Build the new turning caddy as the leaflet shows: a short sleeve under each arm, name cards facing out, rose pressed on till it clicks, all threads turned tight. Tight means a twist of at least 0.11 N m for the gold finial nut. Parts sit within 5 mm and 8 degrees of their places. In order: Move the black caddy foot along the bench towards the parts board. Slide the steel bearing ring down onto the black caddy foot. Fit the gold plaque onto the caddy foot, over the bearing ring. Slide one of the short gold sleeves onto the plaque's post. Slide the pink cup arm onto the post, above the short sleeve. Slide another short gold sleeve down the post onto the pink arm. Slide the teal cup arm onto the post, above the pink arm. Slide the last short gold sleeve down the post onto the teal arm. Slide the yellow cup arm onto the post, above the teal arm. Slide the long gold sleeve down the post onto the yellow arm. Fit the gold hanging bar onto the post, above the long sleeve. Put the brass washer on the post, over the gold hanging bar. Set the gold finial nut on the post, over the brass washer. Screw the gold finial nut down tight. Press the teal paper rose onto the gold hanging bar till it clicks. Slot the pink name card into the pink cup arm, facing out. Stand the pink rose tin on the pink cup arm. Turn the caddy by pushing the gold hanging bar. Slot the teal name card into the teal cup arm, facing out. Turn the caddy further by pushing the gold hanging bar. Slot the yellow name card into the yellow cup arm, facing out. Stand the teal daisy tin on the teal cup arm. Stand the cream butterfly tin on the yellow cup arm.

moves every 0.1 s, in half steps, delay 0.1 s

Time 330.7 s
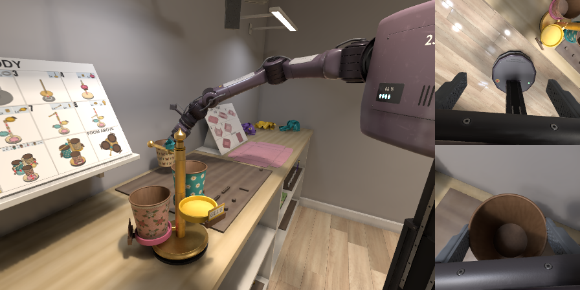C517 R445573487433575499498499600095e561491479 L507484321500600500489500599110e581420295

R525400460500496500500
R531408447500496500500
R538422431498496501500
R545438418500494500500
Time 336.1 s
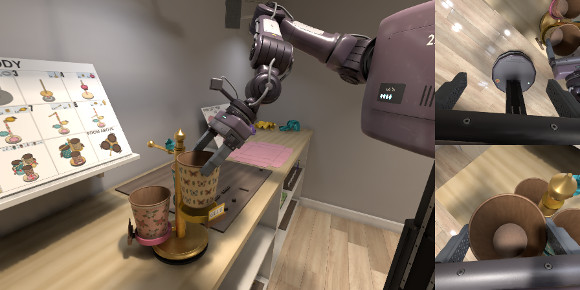C517 R491548364437574478467500594095e539458444 L507484321500600500489500599110e581420296

R504520500
R504514500
hold
R503502498
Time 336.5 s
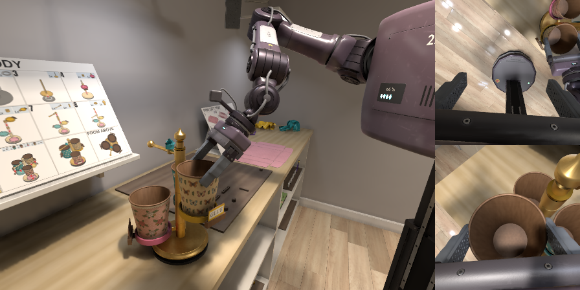C517 R491553364437574478467500595095e538461443 L507484321500600500489500599110e581420296

R502502499
hold
hold
R502498499500500500500
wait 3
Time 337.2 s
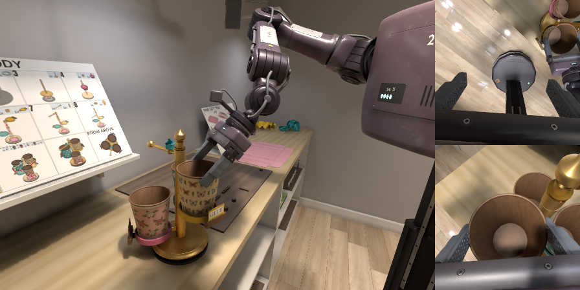C517 R491553364436574479467499595095e537461443 L507484321500600500489500599110e581420296

R503500501500500500515
hold
hold
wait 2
R502498499
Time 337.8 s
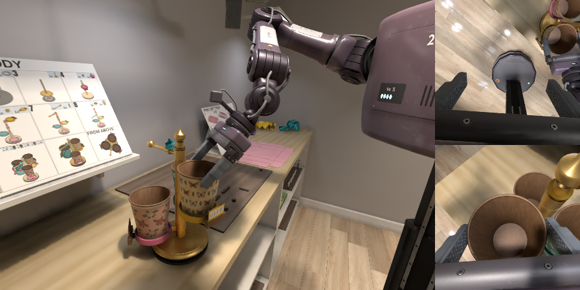C517 R491553364436574479467499594110e537461443 L507484321500600500489500599110e581420296

R506494499
R513490502
R525480506
R539464514499500498500
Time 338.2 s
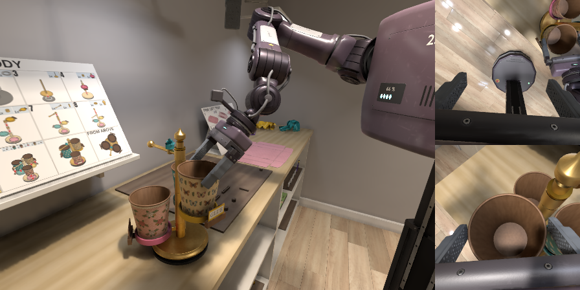C517 R492552364437574479467499595110e538460444 L507484321500600500489500599110e581420296

R548448523
R554434533500500500500
R550426545e550464554
R538422557e564472569
